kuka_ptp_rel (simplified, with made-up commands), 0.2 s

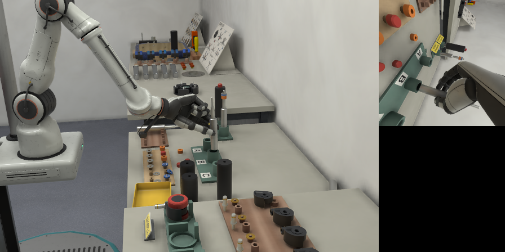R joints 13 13 135 -31 -51 -36, 676 -38 136, 83 -33 -45, 37 93 0, 19, tips 22 47 176, 34 87 177, 10 87 178, -14 61 80, -31 59 73. Torso joints 397. Base. Camera 428 -1482 701, 11 93 -35, 99 -12 -3

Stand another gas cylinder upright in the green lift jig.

PTP_REL {A1 0.00, A2 0.45, A3 -0.01, A4 0.43, A5 -0.38, A6 -0.34}
GRIP(3.8)
